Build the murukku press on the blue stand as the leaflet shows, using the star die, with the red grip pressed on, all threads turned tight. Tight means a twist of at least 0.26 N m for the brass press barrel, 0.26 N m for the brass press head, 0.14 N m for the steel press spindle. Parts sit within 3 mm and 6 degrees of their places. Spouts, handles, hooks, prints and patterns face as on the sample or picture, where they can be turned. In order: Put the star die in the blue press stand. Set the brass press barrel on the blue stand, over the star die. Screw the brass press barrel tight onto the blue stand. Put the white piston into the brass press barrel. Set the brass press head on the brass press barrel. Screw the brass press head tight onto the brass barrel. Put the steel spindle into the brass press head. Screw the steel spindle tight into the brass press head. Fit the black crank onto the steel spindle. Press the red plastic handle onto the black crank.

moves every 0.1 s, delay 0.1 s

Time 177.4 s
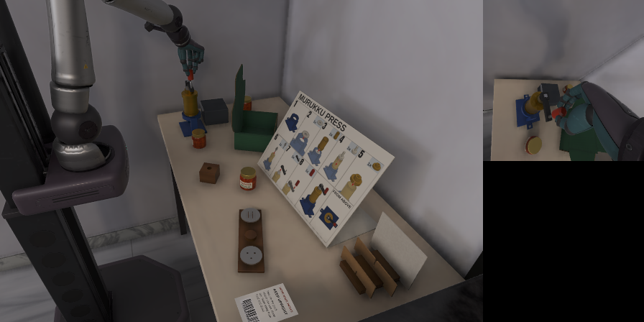C537 R458617543500600500537500593014t515532624i524562625m506562625r490543556l478542551e413524447

hold
R499500499
R499502499499500500500
R499505498
R499506498
R500507498
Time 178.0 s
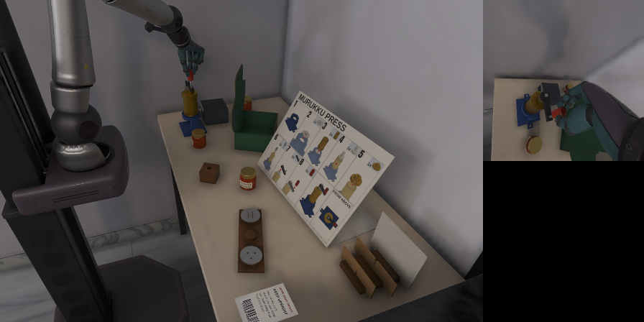C537 R458618543500600499537501593014t515532624i524562625m506562625r490543556l478542551e414524447

R500506498
R500506499e500501506
R499506499
R499506499t500512496i499494498
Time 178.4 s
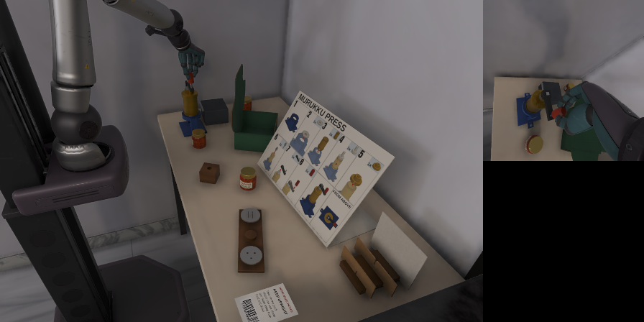C537 R458621542500600499537501593014t515532624i524562625m506562625r490543556l478542551e414524448

R499507498
R500507498
R500506498
R500506499
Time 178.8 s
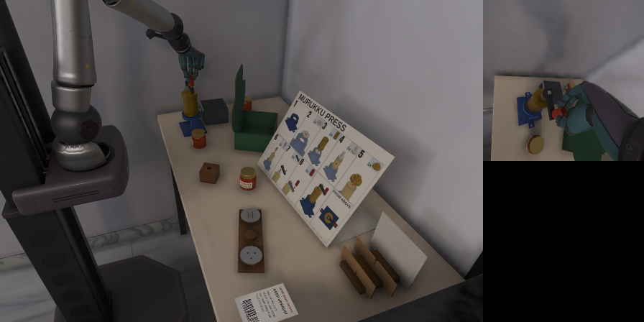C537 R458623542500600499537501593014t515533624i524561625m506562625r490543556l478542551e415525450

R499506499
hold
hold
hold
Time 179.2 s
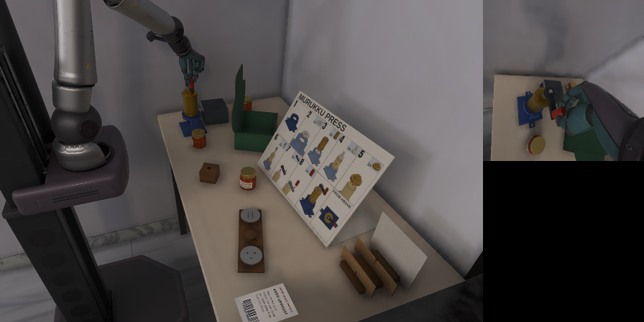C537 R458625542500600499537501593014t515533624i524561625m506562625r490543556l478542551e415525451

R500501499
R500504499t503518493i498491497m499491496
R500506499t503521492i498490497m499490495
R499505498t503522492i498489497m499489495
R499504499m500490496
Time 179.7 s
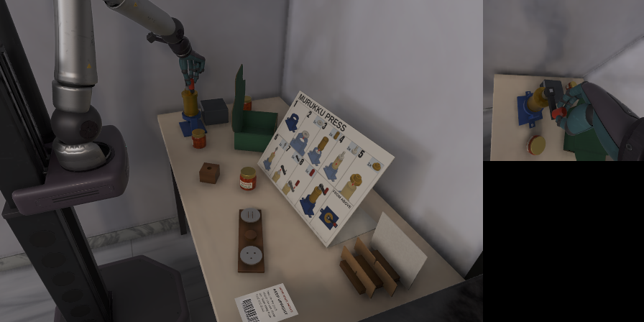C537 R458626542500600499537501593013t515533623i524561625m506561625r490543556l478542551e416525451

hold
hold
hold
R499505498t504528488i498488495m499488495
